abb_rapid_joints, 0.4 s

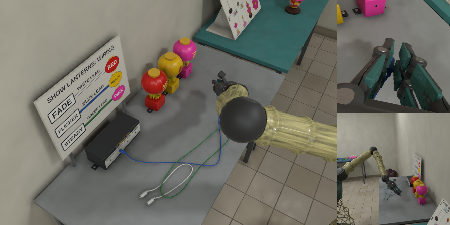R joints 117 18 -70 125 -10 26 -106, 201 -894 105, -21 -80 -56, -97 26 0, 12. Torso joints 568. Base. Camera 924 -45 1142, -32 -58 -75, -88 47 1
MoveAbsJ [116.7,18.5,-70.1,125.2,-9.8,26.1,-106.1], vmax, fine, tool0;
g_MoveTo 11.6;
Set_torso [567.9];
Set_base [0.0,0.0,0.0];

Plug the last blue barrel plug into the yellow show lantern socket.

MoveAbsJ [119.2,22.1,-71.0,124.6,-18.5,41.5,-112.4], vmax, fine, tool0;
g_MoveTo 6.3;
